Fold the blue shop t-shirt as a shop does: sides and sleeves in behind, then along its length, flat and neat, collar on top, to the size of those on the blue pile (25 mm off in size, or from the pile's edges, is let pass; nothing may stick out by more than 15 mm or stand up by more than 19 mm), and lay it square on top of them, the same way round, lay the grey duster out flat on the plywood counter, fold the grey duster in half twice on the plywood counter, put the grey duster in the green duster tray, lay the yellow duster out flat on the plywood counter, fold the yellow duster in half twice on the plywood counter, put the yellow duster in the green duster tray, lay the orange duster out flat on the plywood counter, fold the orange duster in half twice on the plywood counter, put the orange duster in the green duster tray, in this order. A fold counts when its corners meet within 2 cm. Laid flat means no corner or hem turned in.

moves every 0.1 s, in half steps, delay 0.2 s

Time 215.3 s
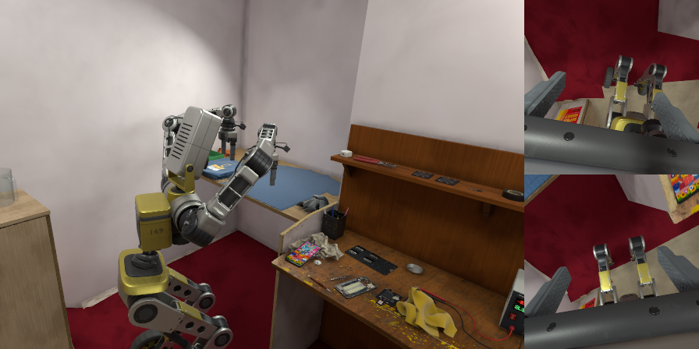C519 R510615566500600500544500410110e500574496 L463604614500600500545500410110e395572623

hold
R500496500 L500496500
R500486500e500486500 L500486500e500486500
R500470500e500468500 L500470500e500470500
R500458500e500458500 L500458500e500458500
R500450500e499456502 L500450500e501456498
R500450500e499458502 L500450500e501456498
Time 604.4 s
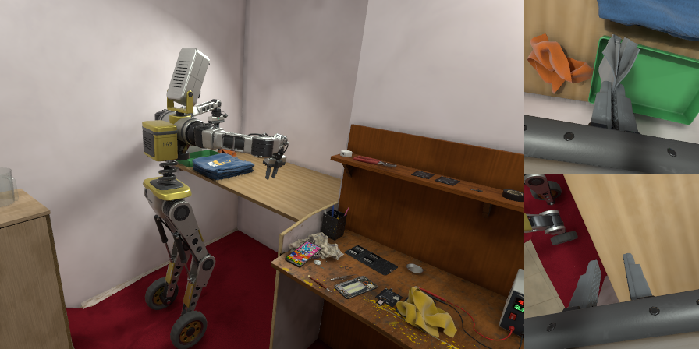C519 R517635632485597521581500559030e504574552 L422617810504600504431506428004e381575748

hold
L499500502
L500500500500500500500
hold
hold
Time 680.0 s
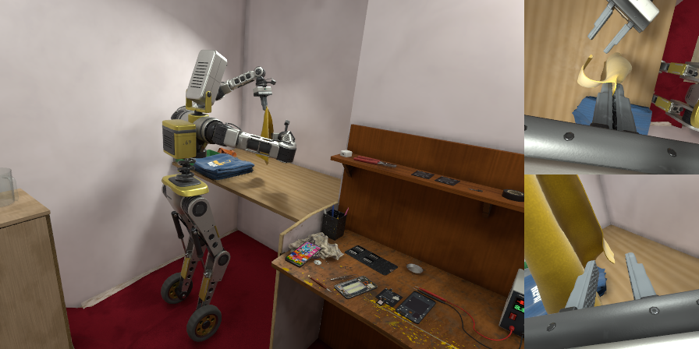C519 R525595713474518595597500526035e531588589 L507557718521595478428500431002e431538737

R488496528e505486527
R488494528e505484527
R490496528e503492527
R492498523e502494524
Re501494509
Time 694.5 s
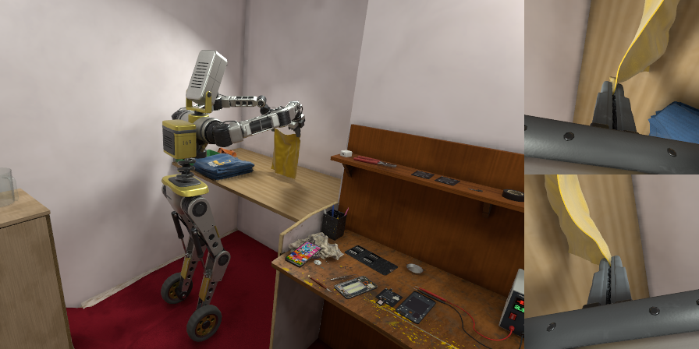C519 R561595722525586545560450562002e526555629 L524596759543586528440550437002e429555748

R471526468499502497500 L471528468e479492512
R456526450 L453526452
R446528443 L444526442499500502500
R449534441e511492438 L446532443
R451540447499500502500 L453540447
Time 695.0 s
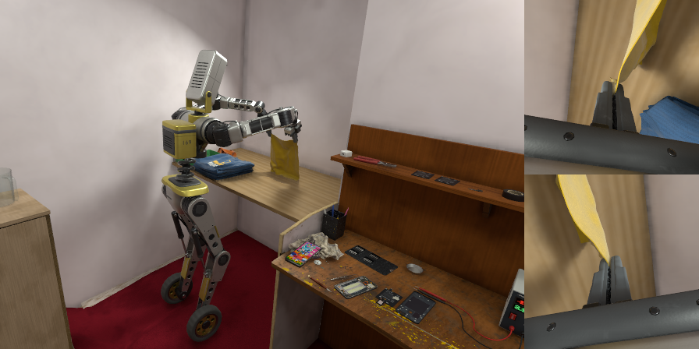C519 R555604716529586542560450562002e528554622 L517604753539586533440551438002e425554750

R452546449 L454546450
R453550452 L452550451
R453552452 L452552449
R452554449 L452554449e496510505
R452556449 L452556449e499510504
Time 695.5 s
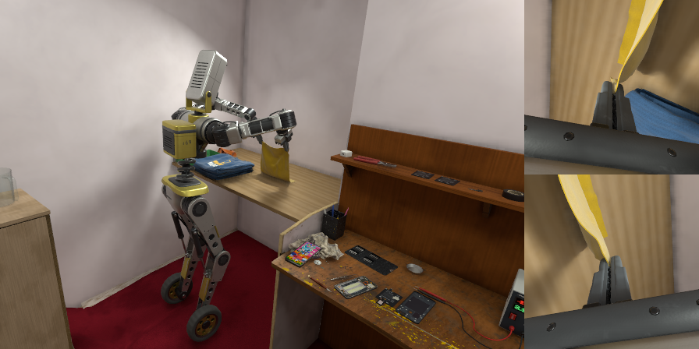C519 R542615701529586542560450562002e530555607 L503615738538586532440550438002e419556754

R452558449 L452556449
R454558450e504522478 L454558450
R455556452e504518476 L455556452
R455558452 L455556452
R455558452 L455558452
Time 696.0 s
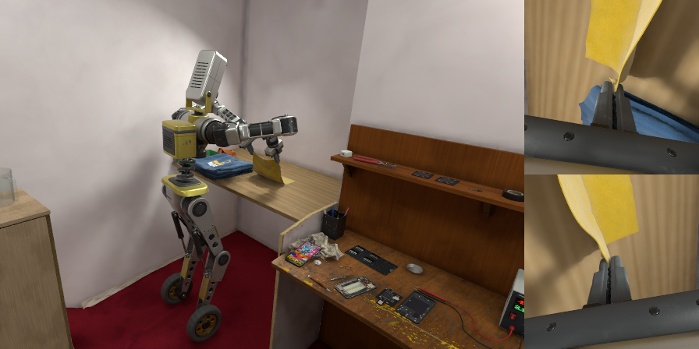C519 R529630688529586542560450562002e532560599 L490630725538587532440550438002e420560755

R457556455 L457556453
R458556456 L457556455
R460552458 L460552458
R463548461 L465548462
R468544465 L470542466
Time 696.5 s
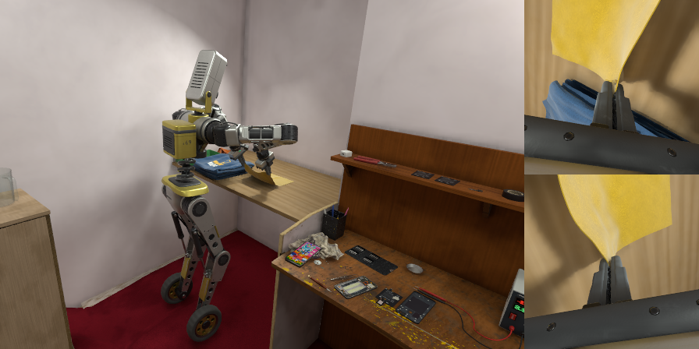C519 R516645675528586542560450562002e533569594 L478645712538587532440550438002e425570753

R473540469 L471538468e522532485
R474536472 L473536474e520528486
R477534475e497538484 L476534477
R478530477e495540485 L478530477
R481526481 L482526479
